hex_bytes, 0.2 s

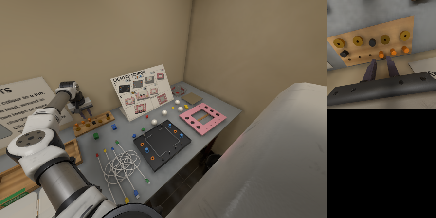R -501 509 531, -11 99 12, -77 0 -63, 29. Base. Head -38 40. Camera 573, 0 65 76, 100 0 0

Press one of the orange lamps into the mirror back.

80D80582D800800800BD0800800800800800
